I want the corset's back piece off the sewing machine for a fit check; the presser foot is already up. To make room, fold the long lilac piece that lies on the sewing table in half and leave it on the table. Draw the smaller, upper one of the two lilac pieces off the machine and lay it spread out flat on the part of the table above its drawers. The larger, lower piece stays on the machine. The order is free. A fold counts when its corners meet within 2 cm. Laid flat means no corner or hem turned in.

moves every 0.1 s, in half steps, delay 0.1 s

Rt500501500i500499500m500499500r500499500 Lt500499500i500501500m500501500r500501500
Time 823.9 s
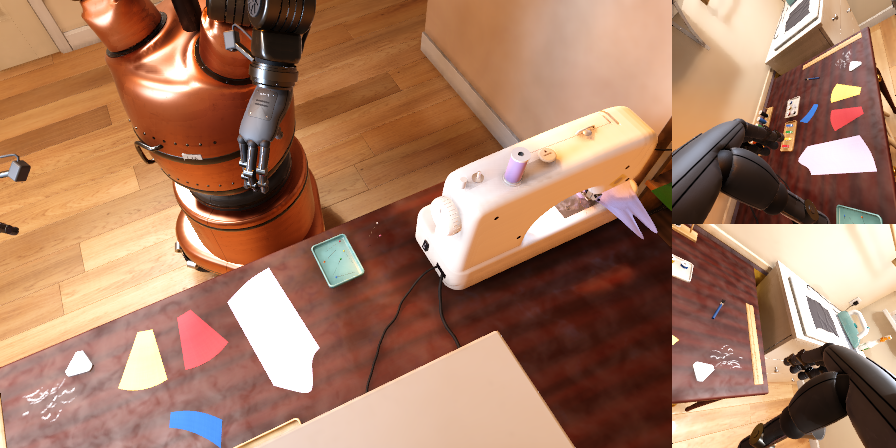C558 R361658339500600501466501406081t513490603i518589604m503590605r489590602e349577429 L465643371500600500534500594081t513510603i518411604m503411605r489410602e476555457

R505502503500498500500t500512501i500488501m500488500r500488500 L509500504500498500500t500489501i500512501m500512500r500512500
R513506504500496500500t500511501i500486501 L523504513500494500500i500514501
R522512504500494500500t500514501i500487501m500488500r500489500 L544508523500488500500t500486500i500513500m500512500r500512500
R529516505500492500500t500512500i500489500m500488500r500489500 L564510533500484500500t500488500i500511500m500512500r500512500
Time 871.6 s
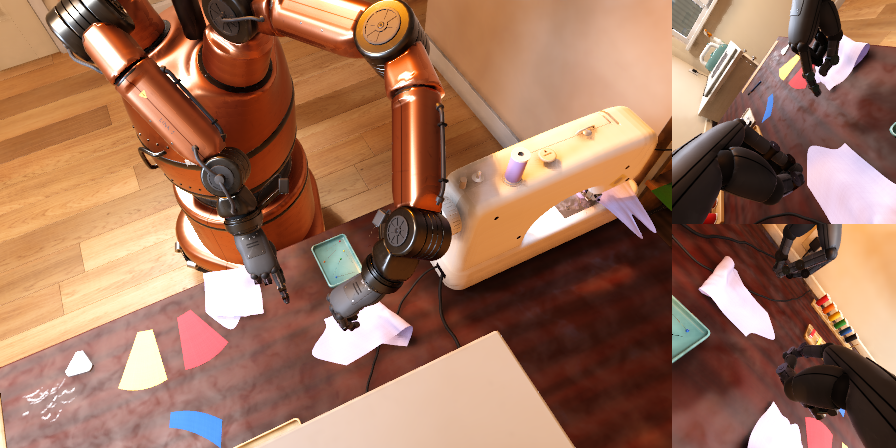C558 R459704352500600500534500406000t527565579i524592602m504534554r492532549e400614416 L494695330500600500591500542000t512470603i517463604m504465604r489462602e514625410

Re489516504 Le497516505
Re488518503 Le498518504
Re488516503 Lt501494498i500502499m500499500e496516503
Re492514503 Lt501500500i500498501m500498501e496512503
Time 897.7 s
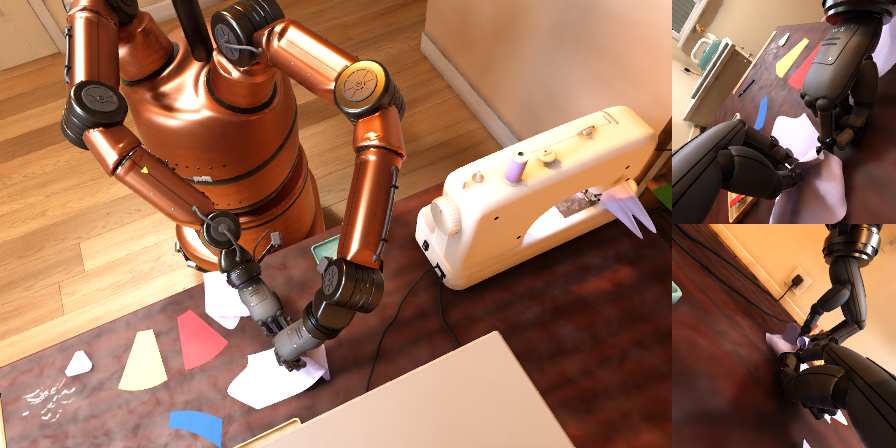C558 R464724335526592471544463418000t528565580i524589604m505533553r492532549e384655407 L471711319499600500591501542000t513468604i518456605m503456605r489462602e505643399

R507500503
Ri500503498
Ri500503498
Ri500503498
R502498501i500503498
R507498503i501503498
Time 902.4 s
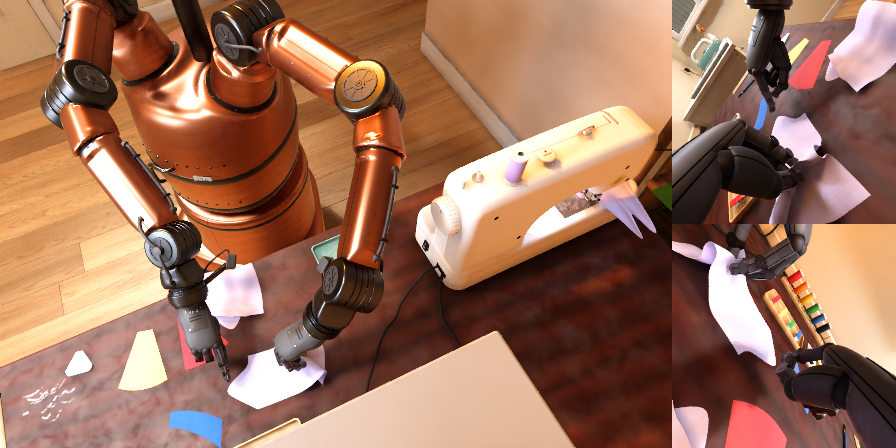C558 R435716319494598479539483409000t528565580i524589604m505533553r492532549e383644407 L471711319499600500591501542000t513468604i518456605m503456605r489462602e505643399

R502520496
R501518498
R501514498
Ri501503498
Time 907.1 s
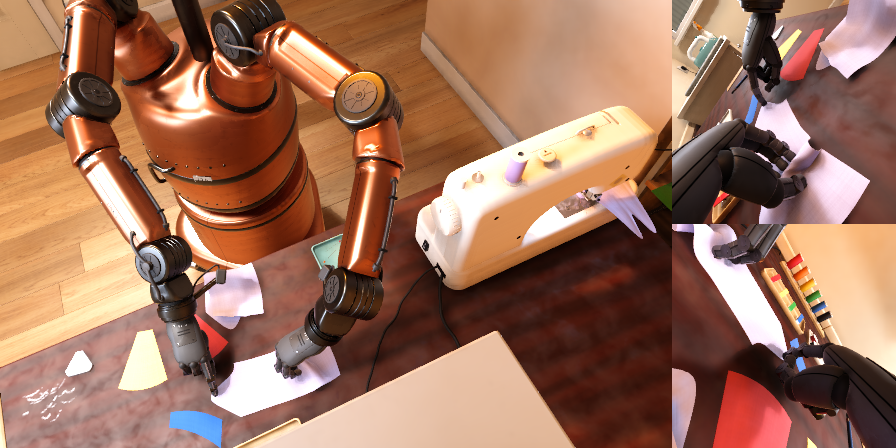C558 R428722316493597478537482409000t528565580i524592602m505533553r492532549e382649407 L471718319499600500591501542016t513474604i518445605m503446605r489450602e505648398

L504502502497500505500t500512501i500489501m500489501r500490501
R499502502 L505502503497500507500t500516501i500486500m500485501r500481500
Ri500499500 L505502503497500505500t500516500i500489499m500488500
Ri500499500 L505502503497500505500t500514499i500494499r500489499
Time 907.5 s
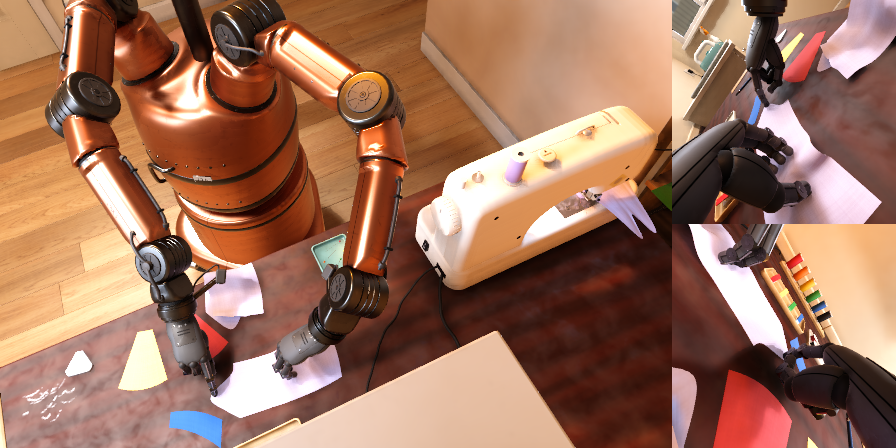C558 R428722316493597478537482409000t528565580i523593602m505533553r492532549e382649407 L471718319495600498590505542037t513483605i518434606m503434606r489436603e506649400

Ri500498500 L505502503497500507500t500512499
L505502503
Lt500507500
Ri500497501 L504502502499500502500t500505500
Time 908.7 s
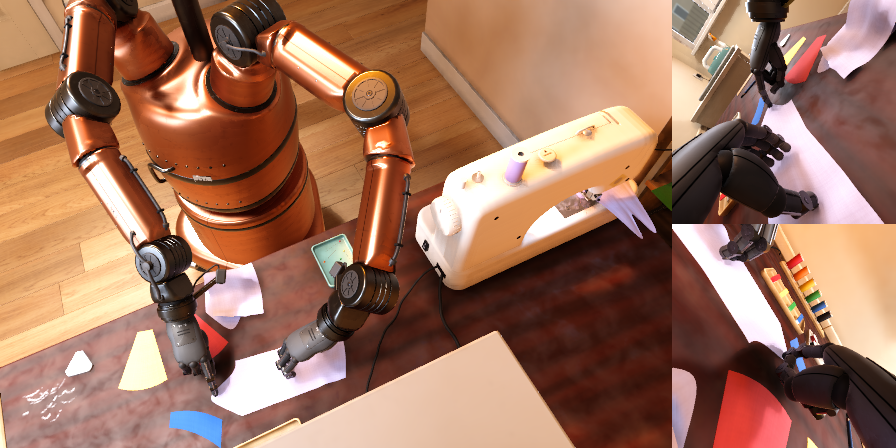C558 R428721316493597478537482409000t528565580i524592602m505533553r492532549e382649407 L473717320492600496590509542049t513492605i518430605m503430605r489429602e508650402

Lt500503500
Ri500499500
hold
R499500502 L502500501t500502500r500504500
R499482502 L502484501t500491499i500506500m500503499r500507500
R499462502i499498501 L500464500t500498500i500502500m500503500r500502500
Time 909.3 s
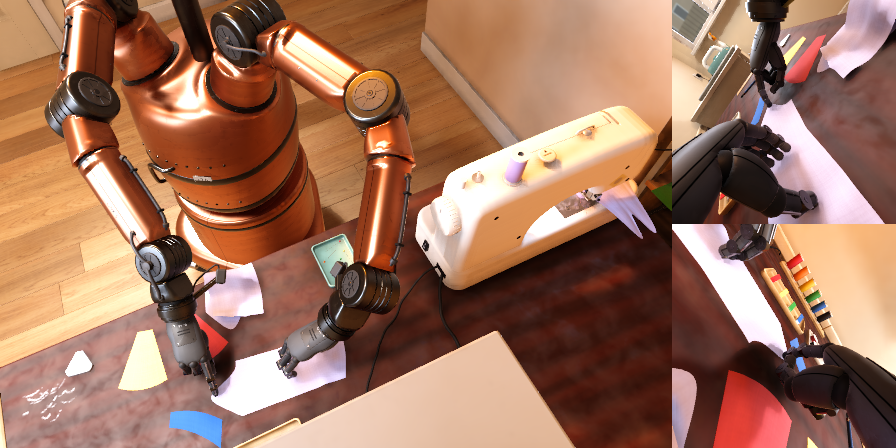C558 R428721316493597478537482409000t528565580i525592602m505533553r492532549e382649407 L474717320492600496590509542049t513492605i518430605m503430605r489431602e508650402

R498448504i499500500 L494452504t501486498i500508499m500505499r500504500
R492446507501498498500i500501499 L486454511t500502500i500499500m500501500r500498500
R478448514504490500500 L469466523501496498500
R463448522509482500500 L449480537503492495500e506438520
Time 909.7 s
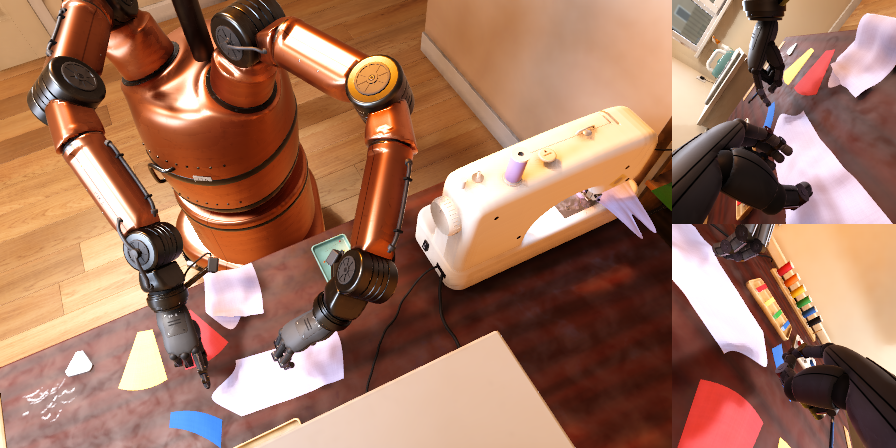C558 R427711317494598479538483409000t528565580i524591602m505533553r492532549e379641407 L472708322492600496590509543037t513484604i518435605m503434605r489434602e510644404

R449444533511476501500 L434490550505488494500
R438440541512470499500 L425494555505488494500
R433438543512470499500 L427494554503490495500
R433438543513470500500e395490520 L435494548503490495500
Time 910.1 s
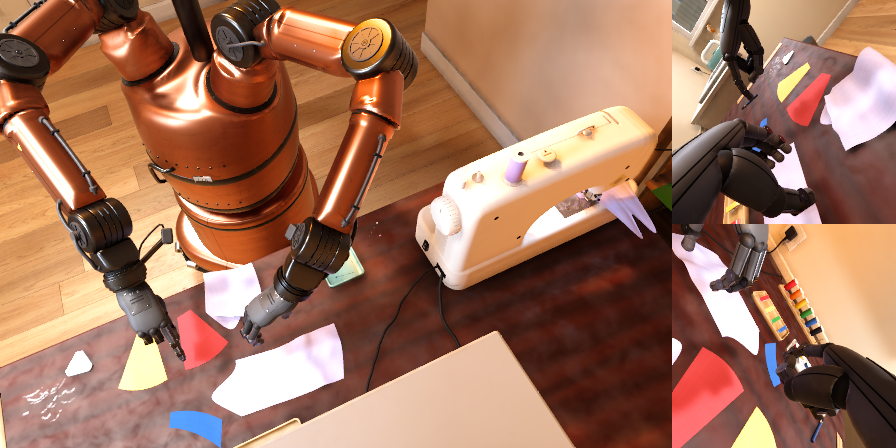C558 R415698324497599486555490417000t528565580i524592602m505533553r492532549e361630409 L457706333497600498586503550043t513489604i518433605m503433605r489432602e509630407

R433438543513470500500 L451496537504492495500
R434438541513470500500 L467498522502496496500
R440444538513472500500 L483498512
R449452533511476501500
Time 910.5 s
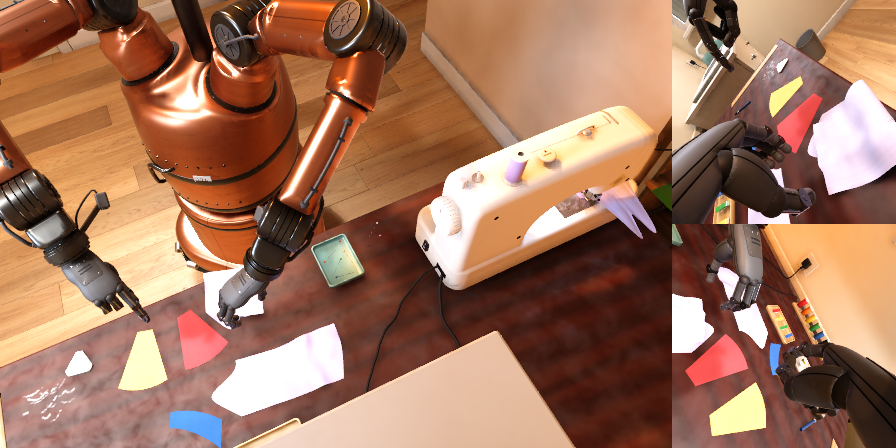C558 R401685334499600495572497431000t528565580i524592602m505533553r492532549e340628414 L448705340500600500584500554043t513489604i518433605m503433605r489432602e504619407

R462464524507482499500
R477478516505488498500
R489490508
R496496503502498501500 L500500500
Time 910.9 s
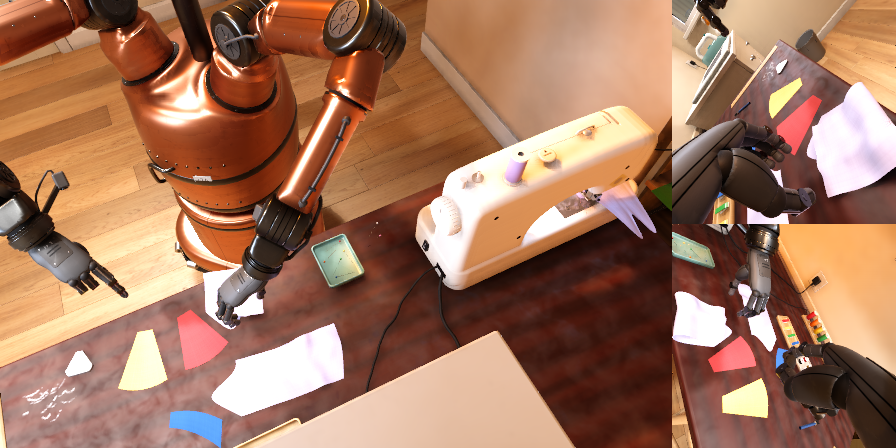C558 R394678339501600499580499440000t528565580i524592602m505533553r492532549e333628417 L448705340500600500584500554043t513489604i518433605m503433605r489432602e504619407

hold
hold
L492514498496492498500e493502492
L484530497493484497500e477492482
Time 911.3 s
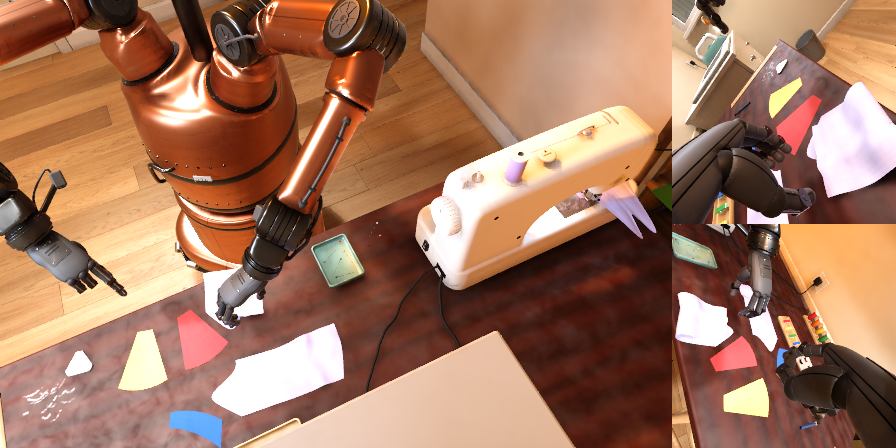C558 R394678339500600500580500440000t528565580i524592602m505533553r492532549e333628417 L448706340501600499583500555043t513489604i518433605m503433605r489432602e504619407

L483536498494484495500e462478477
L485532499494486495500e451474472
L489528499495492497500e467490477
L496524500e487506485
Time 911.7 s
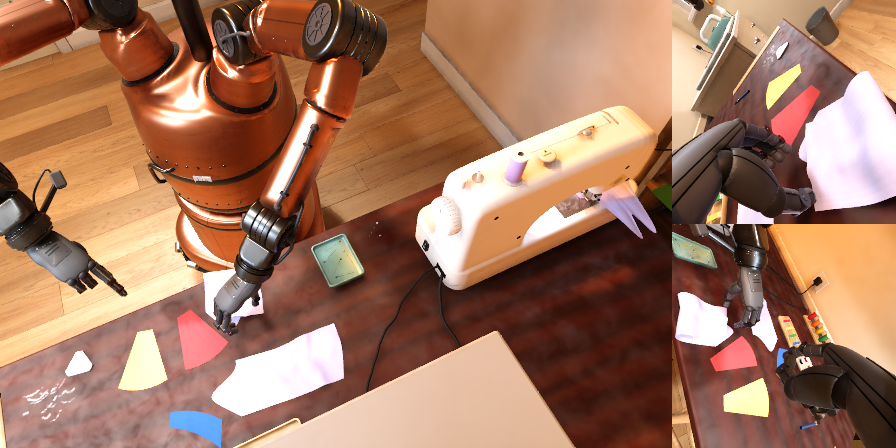C558 R394678339500600500580500440000t528565580i524592602m505533553r492532549e333628417 L444713339504600495577500564043t513489604i518433605m503433605r489432602e497615402

L499526502e500514491
L500522500e503518493
L500512500
hold
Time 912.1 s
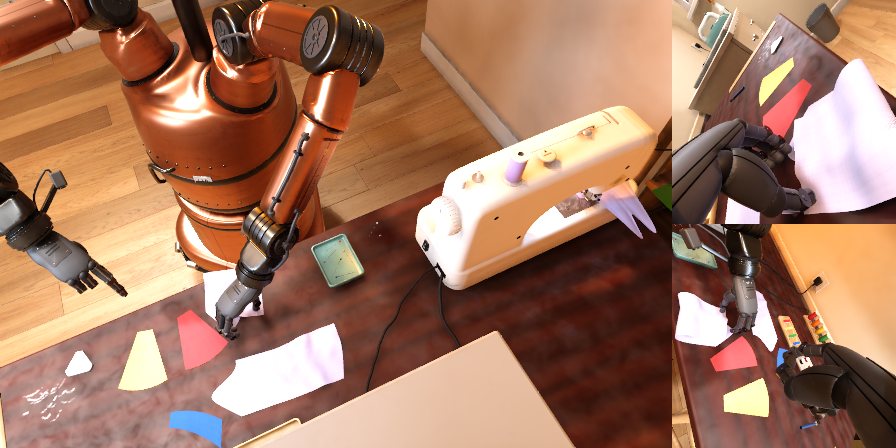C558 R394678339500600500580500440000t528565580i524592602m505533553r492532549e333628417 L444718339504600494577501564044t513489604i518433605m503433605r489432602e495618400

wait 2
Lt500495500i500505500m500504500r500505500
L505502498
L508502497t500495500m500504500r500505500
L511502496t500499500i500501500m500500501r500505500e522522506
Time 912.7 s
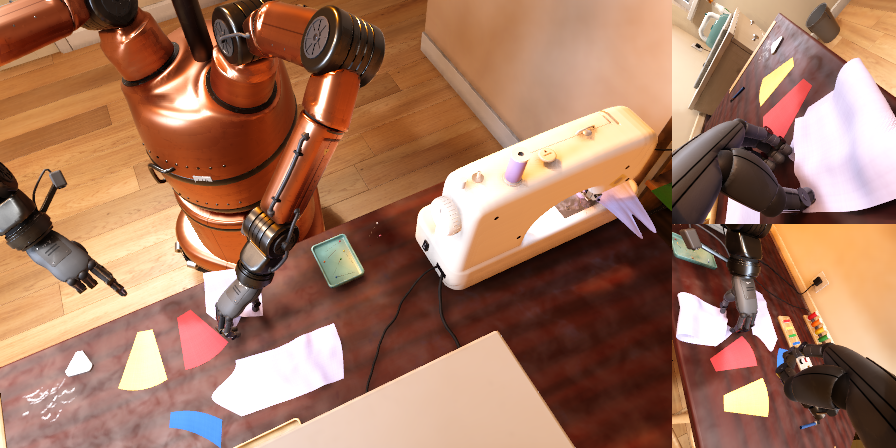C558 R394678339500600500580500440000t528565580i524592602m505533553r492532549e333628417 L444718339504600494577501564039t513487604i518436605m503436605r489435602e496619400

L511502496t501484497i500509499m500504500r500505500e527526509
L512502497t503469490i500518496m500509498
L511502496t504462483i499523493m501513496r500503500
L506502496t502477490i499515495m501510497r500505500e513516504
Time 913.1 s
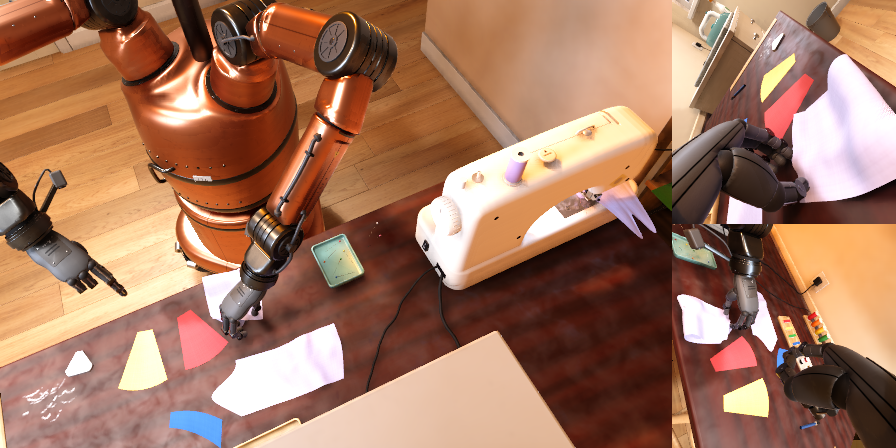C558 R394678339500600500580500440000t528565580i524592602m505533553r492532549e333628417 L446718338504600494577500564017t514472602i518445604m503440605r489441602e501623401

Lt500496500i500506499m500505500r500507500e513514506
L503498499t500503502i500502500m500500501r500506500
Lt500505503i500502501m500499502r500506500
Lt499506503m500500501r500505500
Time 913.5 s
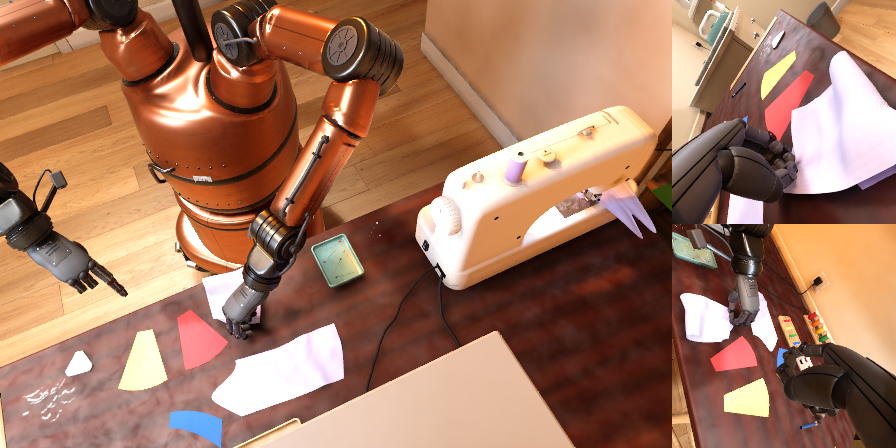C558 R394678339500600500580500440000t528565580i524592602m505533553r492532549e333628417 L447718337504600494577500564000t514460599i517451603m504449603r489448602e503625402

Lt499507503i500499501m500500501
Lt499515504i501489502m500494501r500493500
Lt499517503i501483502m500490501r500488500
Li501482502
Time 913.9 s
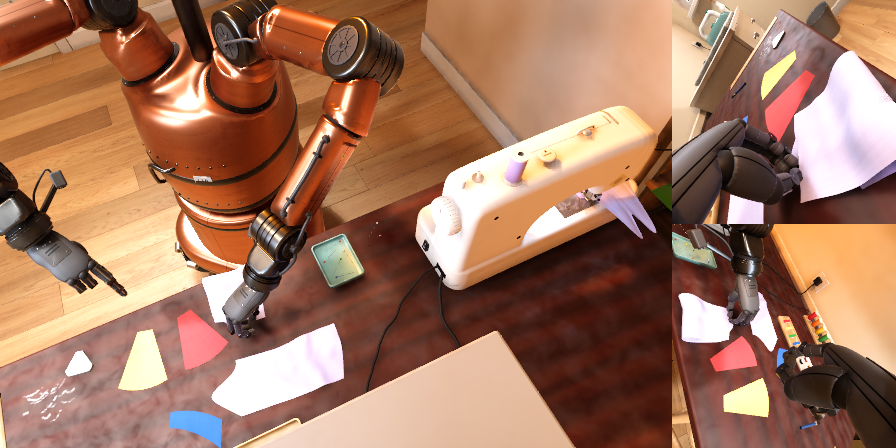C558 R394678339500600500580500440000t528565580i524592602m505533553r492532549e333628417 L447718337504600494577500564007t513469603i517451604m504448604r489451602e503625402

Lt500509500i501485500r500493500
Lt500504500
L500500500t500501500
Li500498500
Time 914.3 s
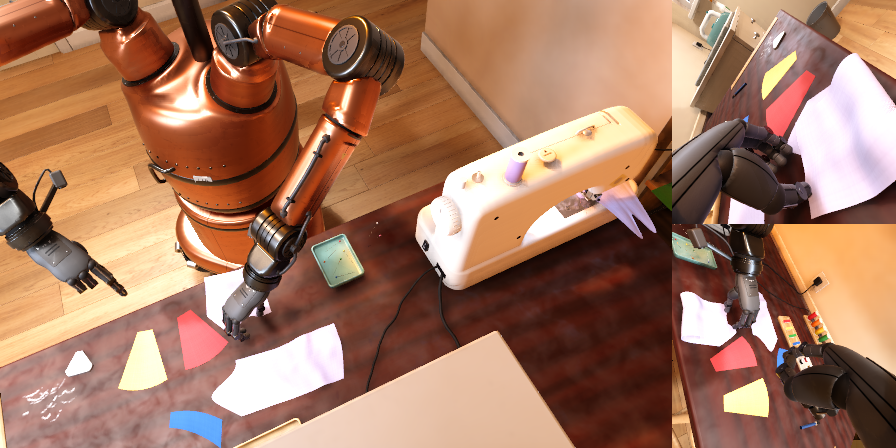C558 R394678339500600500580500440000t528565580i524592602m505533553r492532549e333628417 L447718337504600494577501564034t512482604i518433605m504439605r489439602e503625403

Li500504500
Li499507500
hold
Li500504500
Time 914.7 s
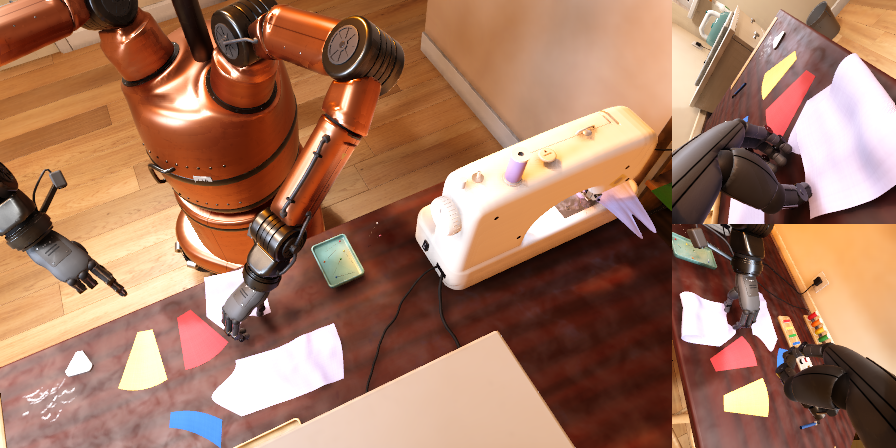C558 R394678339500600500580500440000t528565580i524592602m505533553r492532549e333628417 L447718337504600494577500564033t512483604i518435605m504439605r489439602e503625403

hold
hold
L500486500t501507500i500494500m500493500r500493500e509500509
L499474502t501508500e514502513
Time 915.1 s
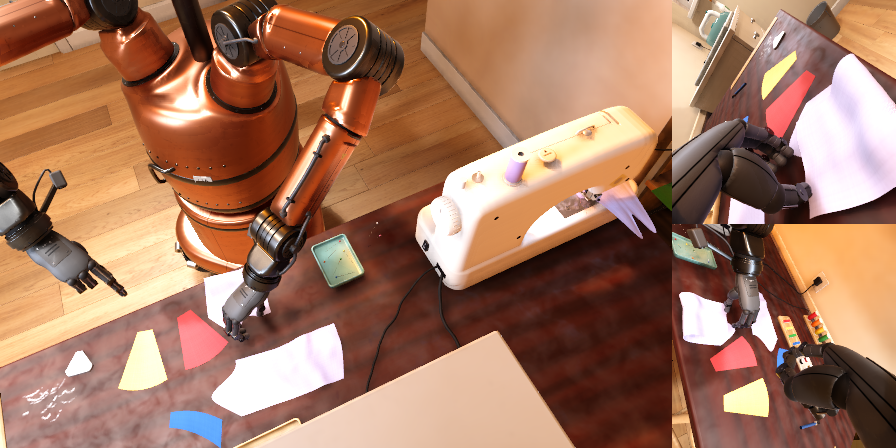C558 R394678339500600500580500440000t528565580i524592602m505533553r492532549e333628417 L447718337504600494577500564032t512483604i518438605m504439605r489439602e503625403

L498474504500496500500t500506500e507492512
L498478504498490499500e497478507
L498486504496484498500e484466501
L497496507498480499500e487480498
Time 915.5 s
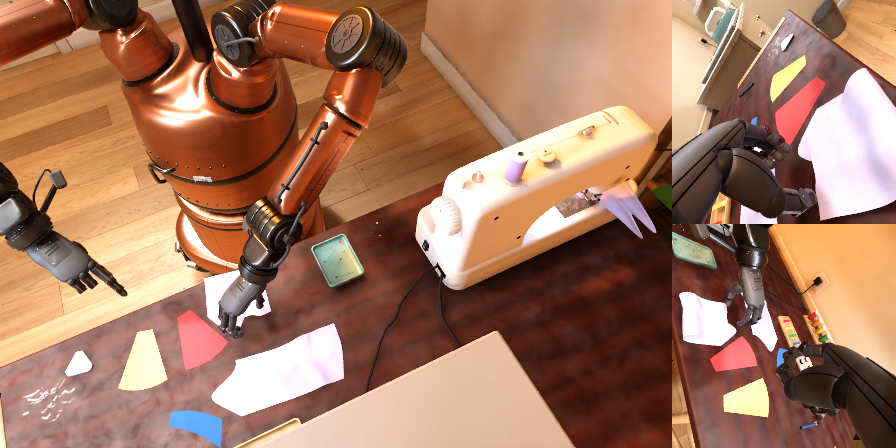C558 R394678339500600500580500440000t528565580i524592602m505533553r492532549e333628417 L447712338505600493573501568045t513489604i518432605m504432605r489432602e504623405

L491502509497476501500t500499500e509510504
L494506508496474500500e526542506
L496508505496478500500
L497516501497486501500
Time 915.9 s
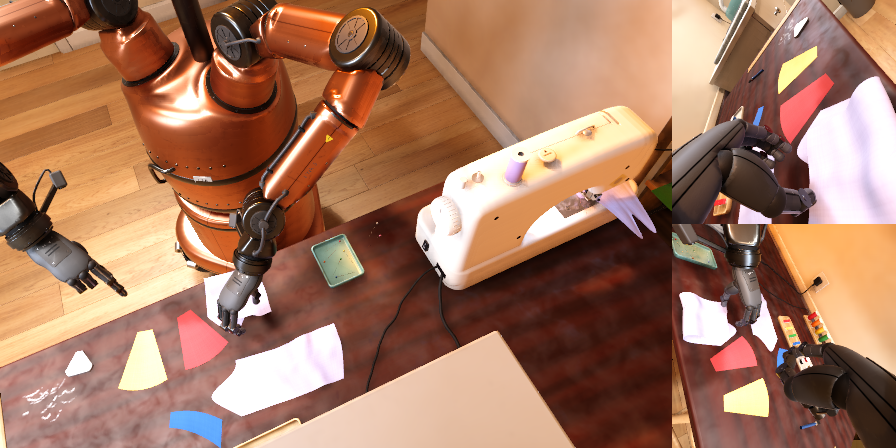C558 R394678339500600500580500440000t528565580i524592602m505533553r492532549e333628417 L445713339507599492560502580044t513489604i518432605m504432605r489432602e506625406

L498522499
L500524500
L502520501
hold
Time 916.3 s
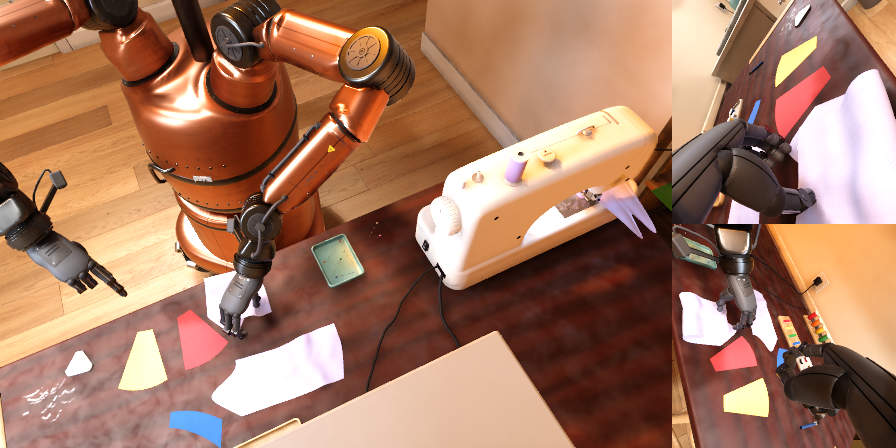C558 R394678339500600500580500440000t528565580i524592602m505533553r492532549e333628417 L445718339507599491557503582044t513489604i518432605m504432605r489432602e508632405

L502508501
hold
Lt501500500
Lt501495500i500505500m500505500r500505500
L504506500
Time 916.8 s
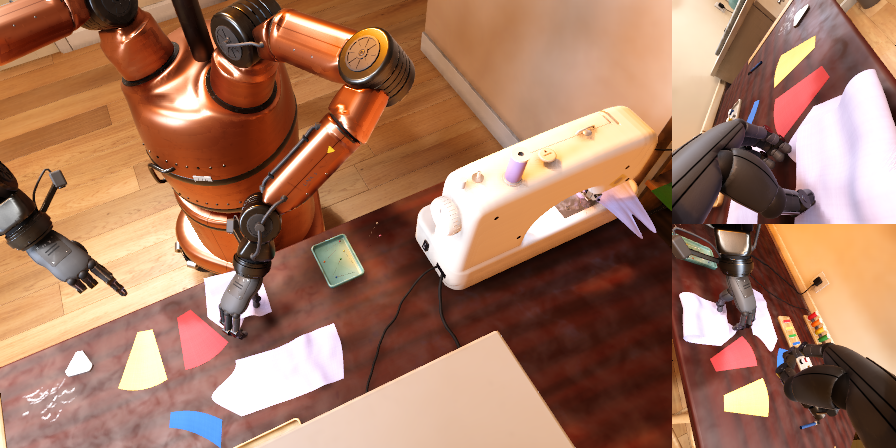C558 R394678339500600500580500440000t528565580i524592602m505533553r492532549e333628417 L445718339507599492557503582044t512489604i518432605m504432605r489432602e508633405

L507506499m500505500r500505500
L507508499497500501500i500503500
L507508499t500499500i500500501m499500500r500505500
L507508499t500486498i500506499m500503499r500505500
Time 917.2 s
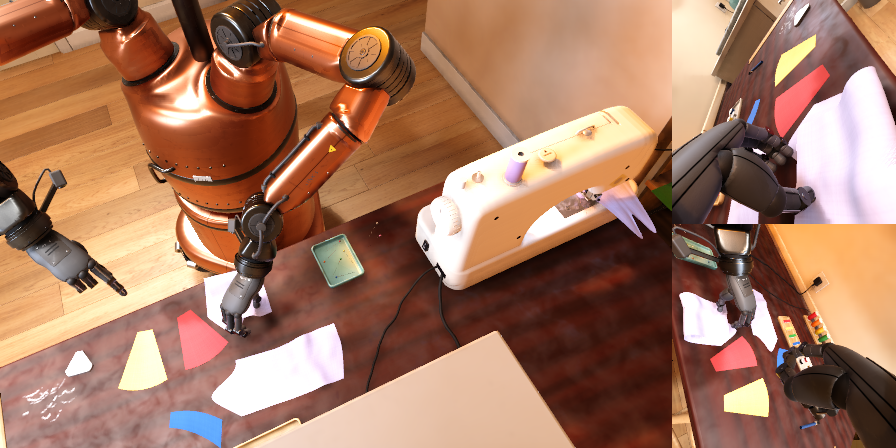C558 R394678339500600500580500440000t528565580i524592602m505533553r492532549e333628417 L445718339507599491557503582037t513487604i518438605m504438605r489437602e509633405

L507508499499502502500t501472493i499515497m500508498
Lt502463487i499520494m500511497r500503500
L504506497497500501500t499506502i500495501m500498501
Li501486503r500496500
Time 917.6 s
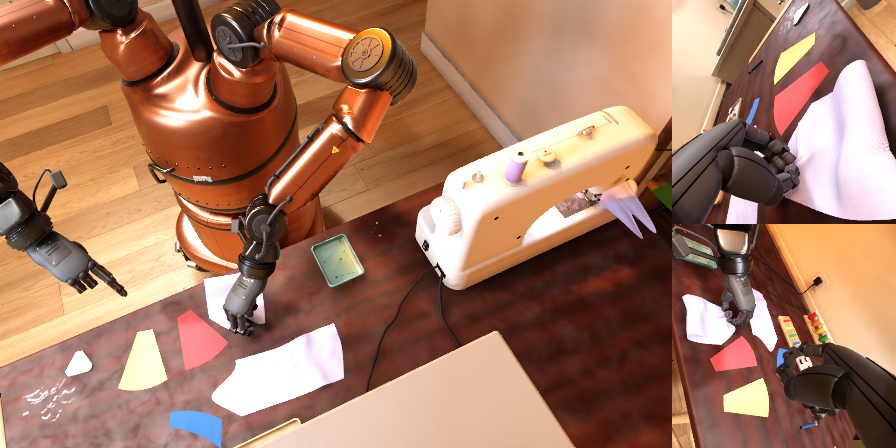C558 R394678339500600500580500440000t528565580i524592602m505533553r492532549e333628417 L446719339506599491557504582001t514462598i517451602m503446603r489443602e509633406

Lt498525506i501483504
Lt500518503i501487502
Lt501516502i500495500
Lt501514501i500502499
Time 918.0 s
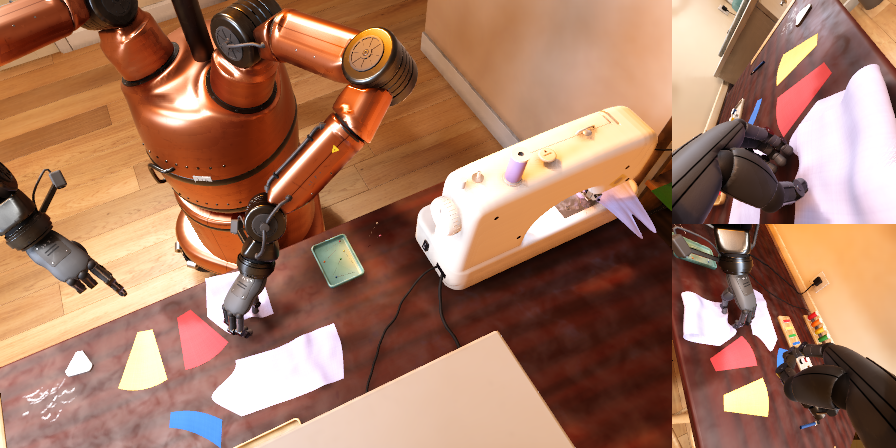C558 R394678339500600500580500440000t528565580i524592602m505533553r492532549e333628417 L446718339506599490557505582030t512479604i518434606m503439605r489439602e510634406

Lt502513501i500505499
Lt502512501
hold
Lt503509501
hold
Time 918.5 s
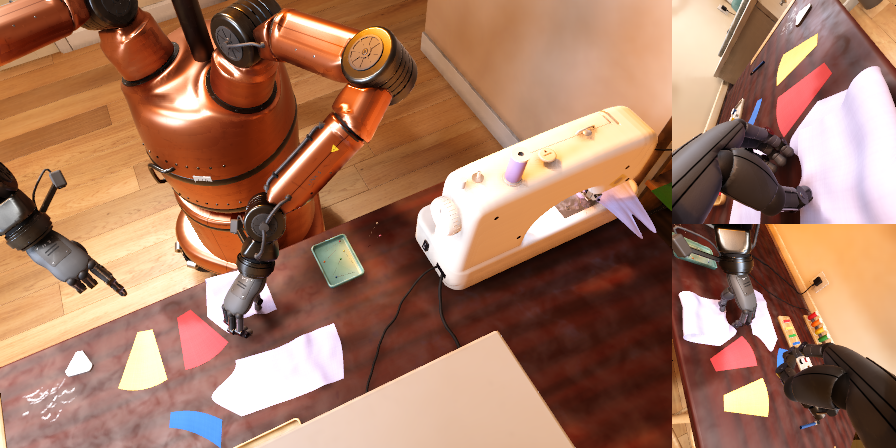C558 R394678339500600500580500440000t528565580i524592602m505533553r492532549e333628417 L446718339506599490557505582035t511486605i518438605m503439605r489438602e509633406

Lt503507501
L503498504
L503482504t503505500
R509508500 L505468503499500502500t502501500
R521522501497500501500 L508460506499502502500t499494499e497454516
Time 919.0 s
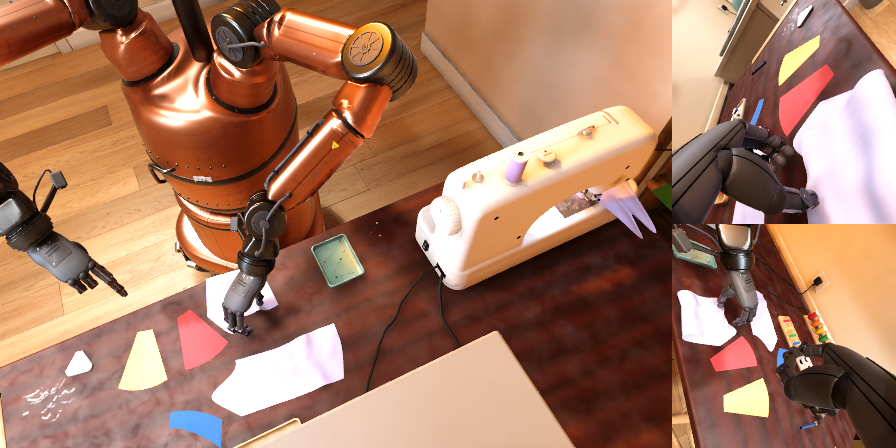C558 R394678339500600500580500440000t528565580i524592602m505533553r492532549e333628417 L447715339506599490557504582040t514491605i518438605m503439605r489438602e509632407

R540542504496500500500 L520470514498506504500t498493499e501454525
R556560505493500501500 L537484524496514503500
R565570503493500501500 L548494530494520504500t499496500
R570570503491500500500 L549498532496520505500t500498500
